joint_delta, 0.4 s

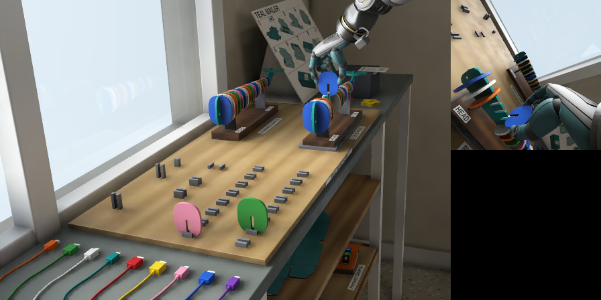R joints 30 21 -3 86 17 34 -48, 535 -268 151, 1 -26 -97, 100 0 2, 27, tips 13 13 104, 13 65 106, 5 38 52. Torso joints 517. Base. Camera 167 987 457, 43 -84 -34, -90 -43 -6

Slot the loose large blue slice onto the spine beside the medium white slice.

R502505503508504489495485t502519497i502481497m500500501 B500500500
